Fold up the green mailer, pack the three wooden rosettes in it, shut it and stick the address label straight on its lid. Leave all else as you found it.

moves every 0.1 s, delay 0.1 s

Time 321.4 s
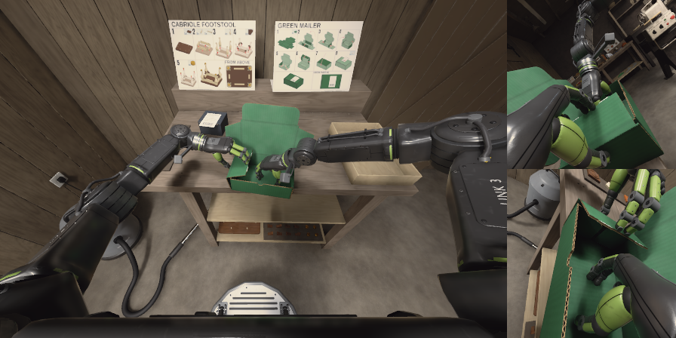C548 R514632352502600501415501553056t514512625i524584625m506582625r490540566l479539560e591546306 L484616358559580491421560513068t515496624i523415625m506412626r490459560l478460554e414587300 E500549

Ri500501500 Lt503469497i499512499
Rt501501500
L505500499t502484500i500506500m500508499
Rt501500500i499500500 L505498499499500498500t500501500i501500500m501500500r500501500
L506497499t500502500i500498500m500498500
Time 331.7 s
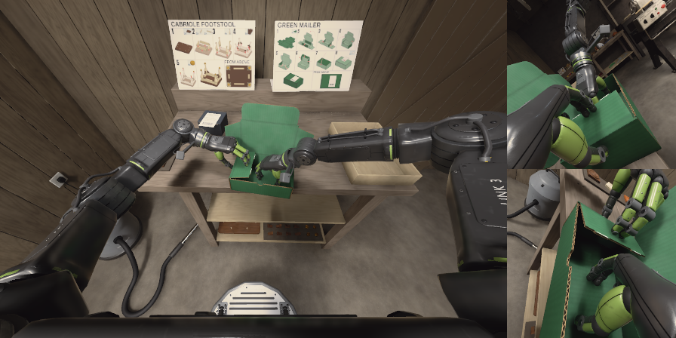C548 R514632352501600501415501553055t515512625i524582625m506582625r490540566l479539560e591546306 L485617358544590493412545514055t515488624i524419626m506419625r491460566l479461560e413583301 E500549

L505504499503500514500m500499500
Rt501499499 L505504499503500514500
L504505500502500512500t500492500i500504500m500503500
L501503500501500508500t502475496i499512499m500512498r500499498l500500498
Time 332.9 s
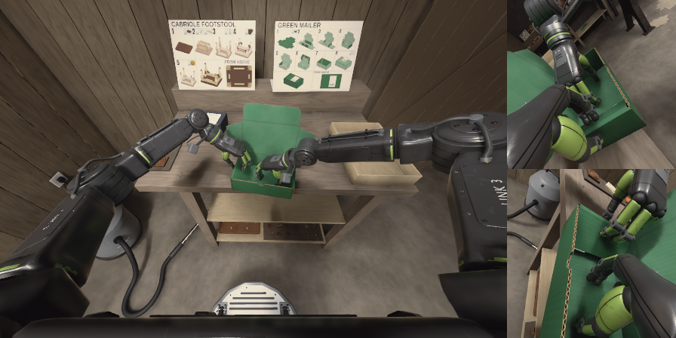C548 R514632352501600501415500553058t514509624i524581625m506582625r490540566l479539560e591546306 L484621359509600499402509515022t515472623i523436624m506434623r490460559l479460554e416576305 E500549

Ri501505500 L503504499501500504500t499500500i501495501
Rt502505501i501505501 L502504500500500502500t499501500m500497501r500499499l500499499
Rt502505501 L501502500t500501501r500499501l500499501
Ri500504501 Lt500501500i500499500r500499502l500500502
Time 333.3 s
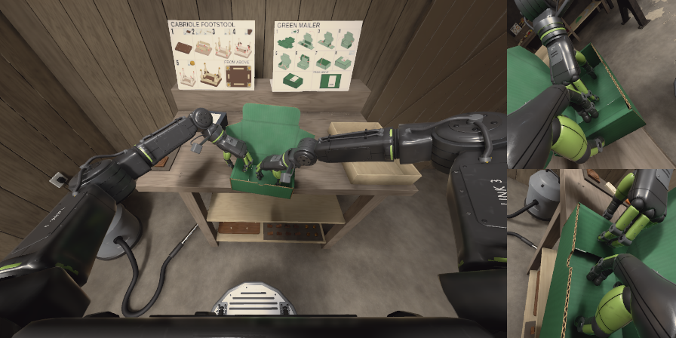C548 R514632352501600501415500553057t515511625i524583626m506582625r490540566l479539560e591546306 L484622359505600500401505516030t515475624i524431625m506430625r490459558l478459552e416575306 E500549

Rt502505500 Lt500501500i500498500m500499500r500500503l501501503
Lr500501503
L499501500t501494499i500501500m500502500r500501503l500501502
L498502501500500501500m500502500
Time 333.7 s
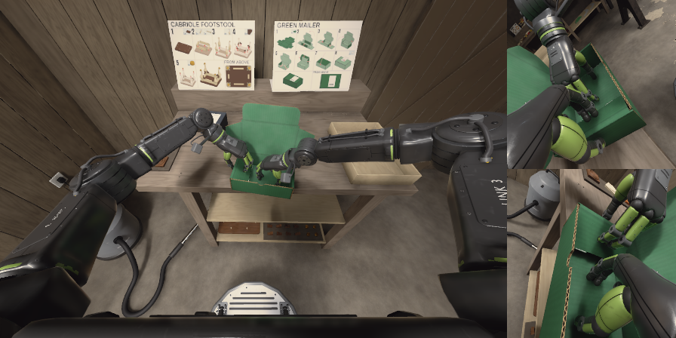C548 R514632352501600501415500552057t515511625i524583626m506582625r490540566l479539560e591546306 L484622359505600500401505516032t515476624i524429625m506429624r490459561l479460555e416575306 E500549

Ri500503500 L498503501500500503500l500500501
L498502501i500503500m500504500
Rt503505500 L497502502500500502500
Ri500503499 L497503502501500503500m500504499e501495502
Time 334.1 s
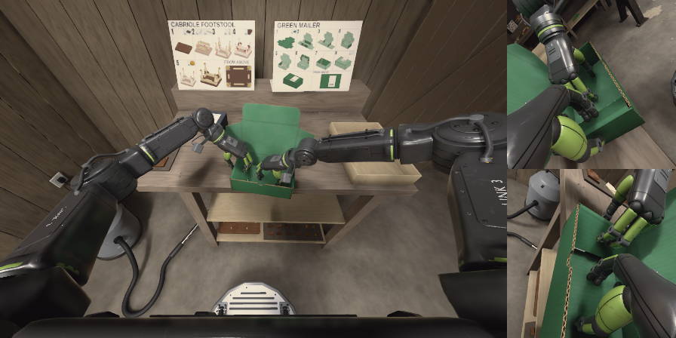C548 R514632352501600501415500552057t515511624i524583626m506582625r490540566l479539560e591546306 L484623360502600500401502516028t516473623i524431625m507429625r490459562l479460556e417574307 E500549

L497503502t500497500i499503500
hold
L496502501
Ri499501500 Li500503499
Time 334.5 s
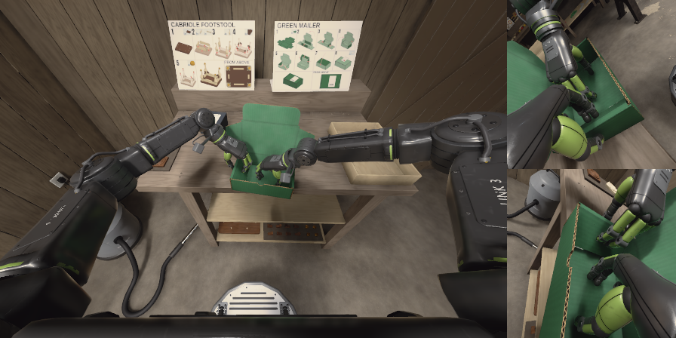C548 R514633352501600501415501552058t515511624i524584625m506582625r490540566l479539560e590546306 L483624360500600500401500516025t516471624i523431625m507431625r490459562l479460556e417574307 E500549

Rt503506500i499500500 Li500502499
Ri499500501m500501501 L497501501
Ri500499501 L496501501
hold
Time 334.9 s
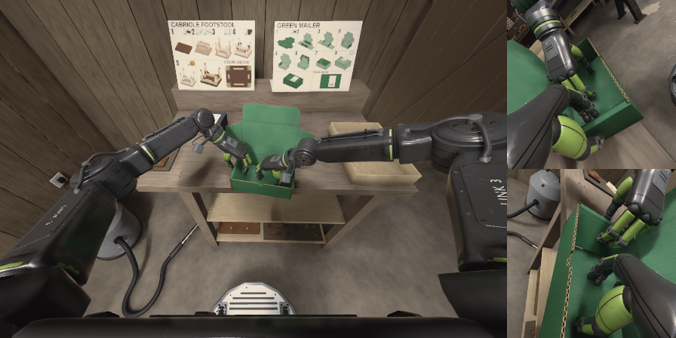C548 R514633352501600501415500552057t515511624i524584625m506582625r490540566l479539560e590546306 L483624360500600500401500516024t516470624i524431625m507431625r490459562l479460556e417574307 E500549

hold
Ri500498500
hold
Rm500502500
Rt503507501i500498500
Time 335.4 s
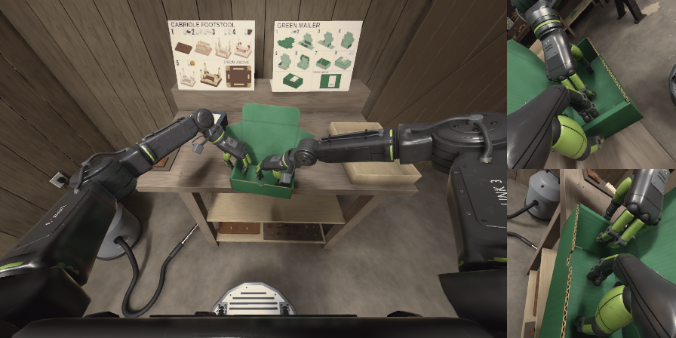C548 R514632352501600501415500552057t515510624i524584625m506582625r490540566l479539560e590546306 L482624360500600500401500516024t516470624i524431625m507431625r490459562l479460556e417574307 E500549

Ri500497500
hold
Rm500499500
Rt503508500
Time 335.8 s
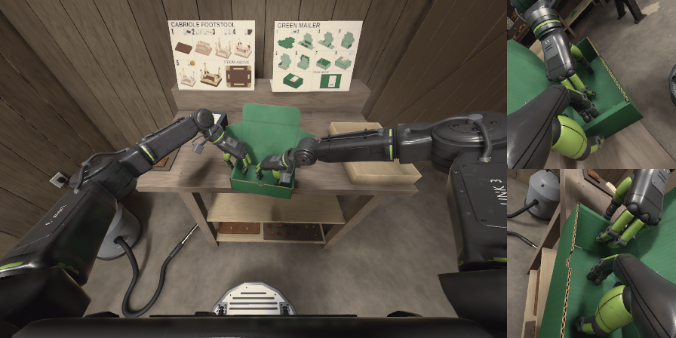C548 R514632352501600501415501552058t515510625i524583625m506583625r490540566l479539560e590546306 L482624360500600500401500516024t516470624i524431625m507431625r490459562l479460556e417574307 E500549

Ri499497500
Ri499496500
hold
Lt500498500i500504500m500504500
Rt503509499
Ri500496500 Lt500498499
L497501500i499503499
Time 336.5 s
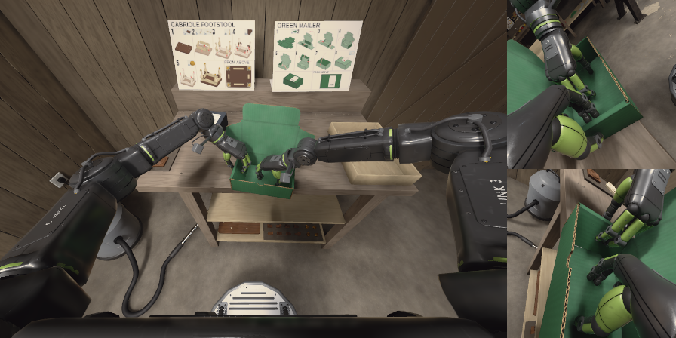C548 R514632352501600501415500552058t515510624i523583625m506582625r490540566l479539560e590546306 L482624360500600500401500516022t516469623i524432625m507432625r490459562l479460556e417574306 E500549

hold
Ri500495500
Rt503510500
L498499500
L499498500
Rt503511500 L499498500t500499500i500503500
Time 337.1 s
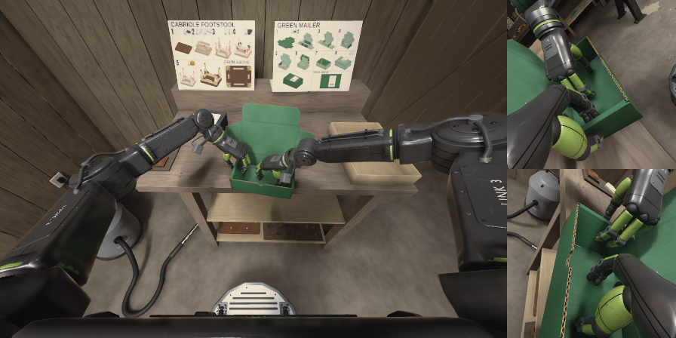C548 R514632352501600501415500553058t515510624i524583625m506582625r490540566l479539560e590546306 L482624360500600500401500516021t516468623i523433625m507432625r490459562l479460556e416574306 E500549

L499497500
L499497500t500497500i500504500m499504499
Lt500496500i499505499m499505499
Ri500494499 Lt500495499i499505499
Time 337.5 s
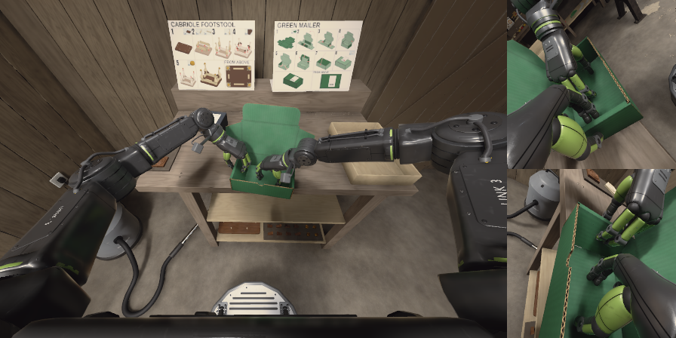C548 R514632352501600501415500553058t515510624i524583625m506582625r490540566l479539560e590546306 L482623360500600500401500516020t516468623i524433626m506433625r490459562l479460556e416573306 E500549

Rt503512499 Lt500493498i499506498m500506498
Lt500492497i500507498m500506498
Ri500501501 Lt501491497m500506498r500500499
Rt503511500i500502501 Lt501490497i499506499m500506498l500500499
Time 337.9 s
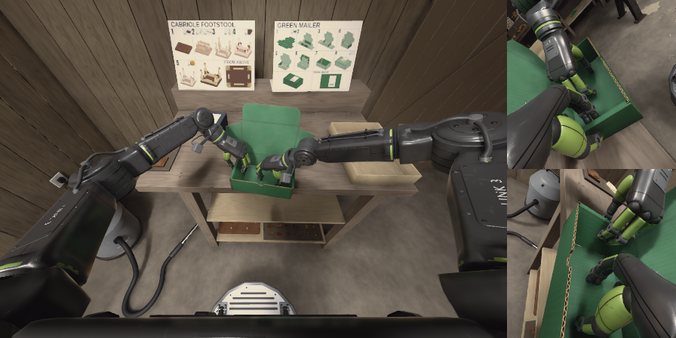C548 R514633352501600501415501552055t515511624i524578625m506583625r490540566l479539560e590546306 L482623360500600500401500516016t516466623i524436625m506435625r490459562l479460556e416573306 E500549

Ri500503501 Lt501490497i499506499
Ri500505501 Lt501488496i499506498m500506498
Rt502510500 Lt501487496i499507498m500506498
Ri500506501 L500499500499500498500t501486496i499508498m500507498r499499499
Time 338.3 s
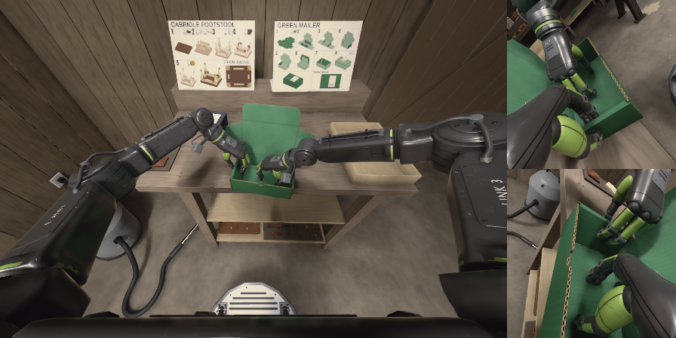C548 R514632351501600501415500552052t515513624i524578625m506582625r490540566l479539560e591546306 L482623360500600501401500516014t516466623i523437625m506437625r490459561l478460556e416573306 E500549

Ri500507500 L499499500499500494500t501484495
Rt502508500i500508500 L498499500499500491500t501483494i499509497m499508497l501499499
Ri500508500 L497499500498500491500t502481493i499509497m499508497r500500499
Rt502507500i500507500 L497499500498500491500t502480493i499510497m499509497
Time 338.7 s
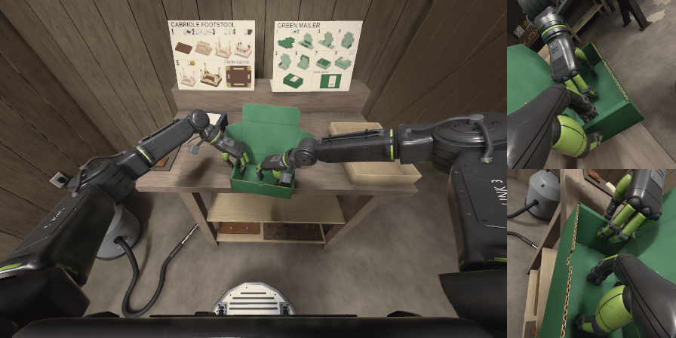C548 R514632351501600501415501553053t515513624i523581625m506582625r490540566l479539560e591546306 L482623360511599498402511516012t515465623i524438625m506437625r490459560l479460555e415576305 E500549

L498499500499500491500t502479492i498511497m500510496l500500499
Rt502507500 L498499500499500493500
Rt502506500m500501500 Lt502478491i498512496m499512495
Lt503477490i498513495r500499499
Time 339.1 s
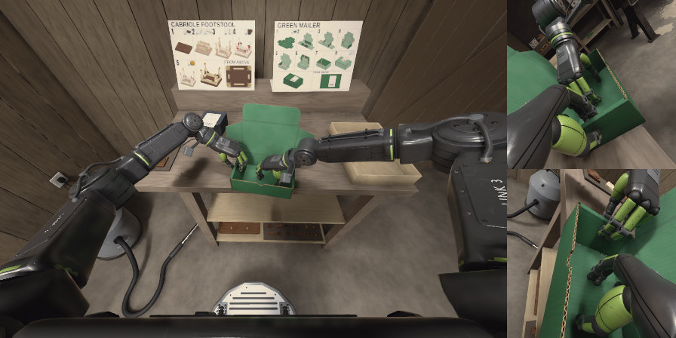C548 R514632351501600501415501553055t515513625i523584625m506582625r490540566l479539560e591546306 L482623360521598497403521515012t515464623i523438625m507437625r490459560l478460554e415579304 E500549

Ri500503500
Rt502505500 Lt503476489i498514495m500513494
Lt503475489r500500499l500500499
Ri501502501 Lt503474488i498515494m499514493
Rt502505500 Lt504473487i498516494
Rt502505500
Rt501505500i501502500 L499500500500500497500t504471486m499515493r500499499l501499499
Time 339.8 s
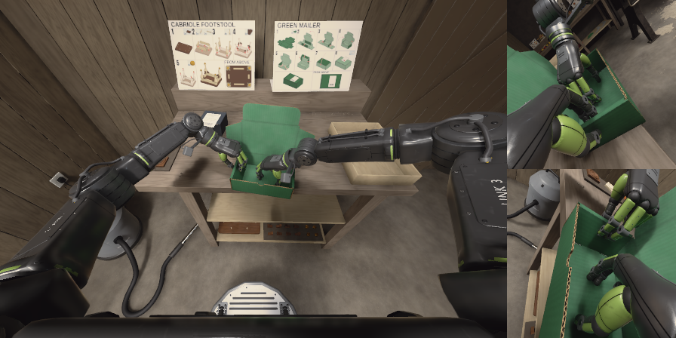C548 R514632352501600501415500553056t516512624i524583626m506583625r490540566l479539560e591546306 L482623360520598497403521516011t515464623i524438625m506437625r490458558l478460553e414579304 E500549

L498500500499500492500t504470485i497517493m500516492
Rt501504500 L498500500498500488500
L499501500498500487500t504469484i497518492m499517492
L499501500498500488500
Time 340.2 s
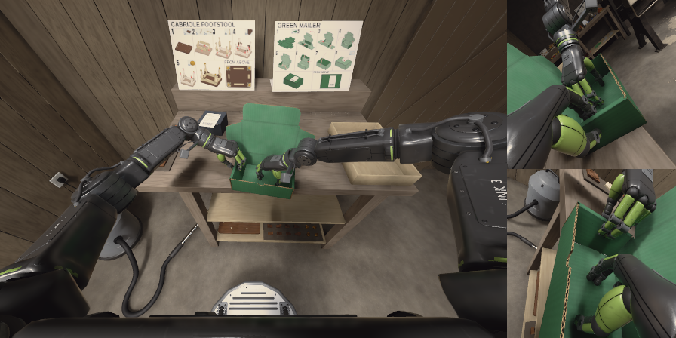C548 R514632352501600501415500553056t516512624i524582625m506583625r490540566l479539560e591546306 L481623360535594495408535515010t516462622i523438625m507437625r490457558l479459552e415582302 E500549

Ri500502500 L499501499498500488500t505468484i498520492m498518491r500500499
L500500500499500490500t505469483i498521491m499520489l500500499
hold
Lt505467482i495523490m500521488
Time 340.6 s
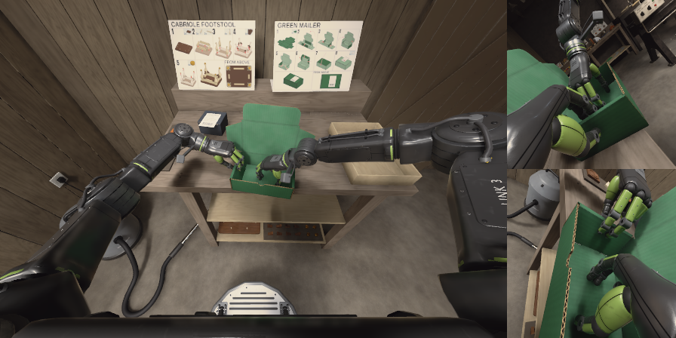C548 R514632352501600501415500553056t515512624i524583625m506583625r490540566l479539560e591546306 L481623361546589493413546514010t516461622i525437626m504436626r490458557l479459551e416585301 E500549

hold
Rt501504500
hold
hold
R502507497 L502500499500500502500
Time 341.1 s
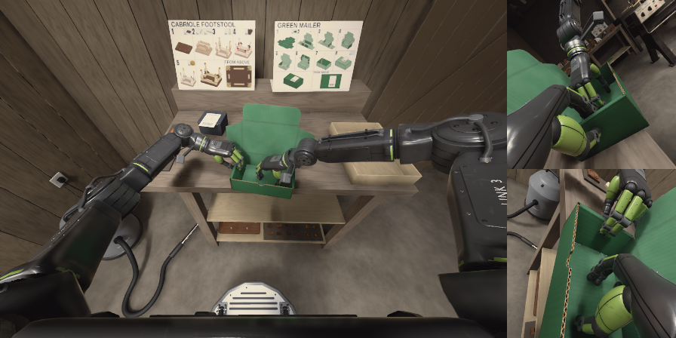C548 R514632352501600501415500553056t515511624i523582625m506583625r490540566l479539560e591546306 L481623361546589494413546514009t516461622i523437626m509437626r490458557l478459551e416585301 E500549

R503500497 L503499499500500505500
R505497497i501501500 L503499498501500508500
R509495498t500501500i501499500 L503499498502500509500e497490504
R512495497t499497500 L502499498502500509500
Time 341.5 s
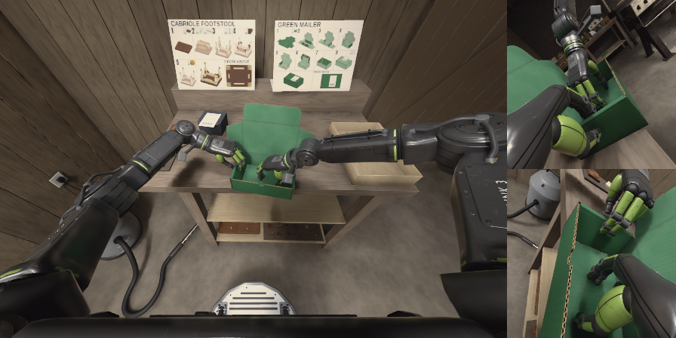C548 R516632350501600500415501553054t516515624i524584625m506583625r490540566l479539560e593546303 L482623360536593495408537515009t516462622i523438625m509437625r490458557l478459551e414582301 E500549

R513497497i500498500 L502499498501500509500
R510503498 L502499498501500509500
R505510499t500498500i499499500e499505501 L502499498502500509500t505466482i498520491m496519490r499499499
R501510499t500499500 L503499498502500511500t502482493i499510497m498509497r500500499
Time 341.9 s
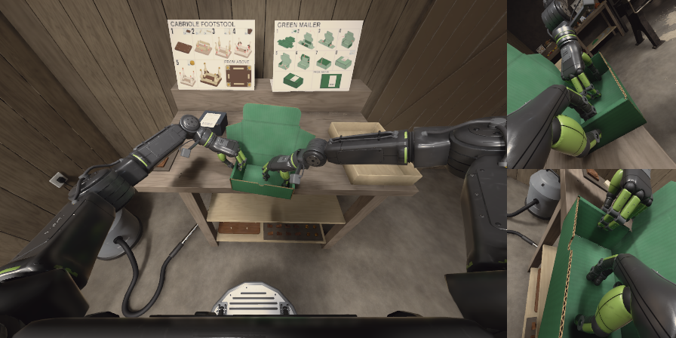C548 R520632350500600501415500553056t516511624i524582625m506583625r490540566l479539560e596546302 L482623360523597497404523516010t515463623i523439625m507439624r490457556l478459551e414579303 E500549

R501509498 L504499498502500515500t500499500i500499501m501499501r500501500
L505499499502500517500t501501499i499496500m503497500r500500501
L506499499503500518500t501502499i499494500m502495500
L506498499503500518500t501507500i500492500m501492500r500500502l500501501
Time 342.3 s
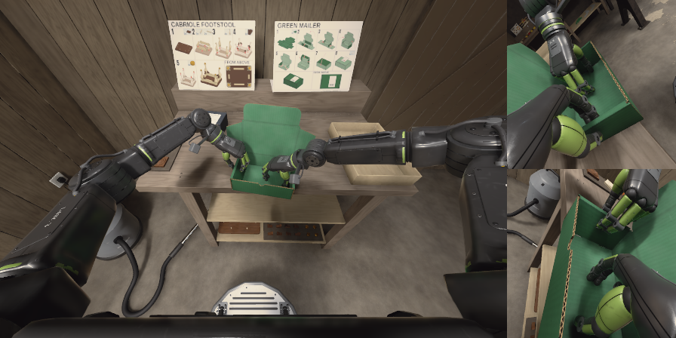C548 R520633351501600501415500553057t515510624i523582625m506583625r490540566l479539560e595546303 L483623360499600500401499516018t515468623i523435625m508435624r490458557l478459551e417573307 E500549

L505499498503500518500t500508500i500492500m499492500r500502504l500501503
L505500498503500518500t500508501i501493500m499494501r500501504l500501503
Ri501501500 L504501499503500518500t499504501i501497500m498497501r500500504l501501505
Rt499502500m500499500 L503501499503500517500t500501501i501501500m498499501r500500504
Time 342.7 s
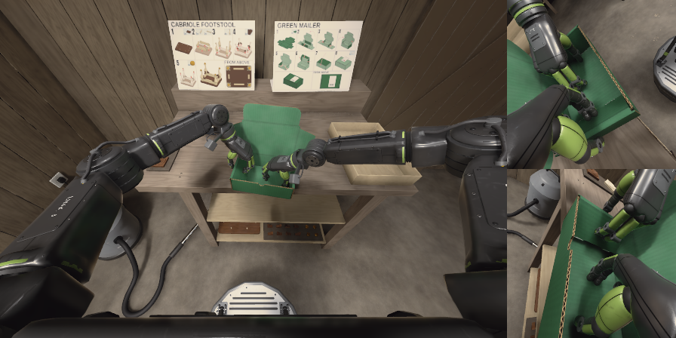C548 R520633351501600501415500553057t515511624i524582625m506583625r490540566l479539560e595546303 L484623360472596505405472516035t515477624i523427625m508427625r490459561l478460555e424567310 E500549

Rt499502501 L502501500503500517500t500499500i500504500m498500500r500500502l500500503e520485507
L501502500502500513500m498501500r500500502l500500502
L501504500501499506500t500499500i500501500m499499500r500501502l500500502
L499505500t500496500i500499500m501500500r500501502
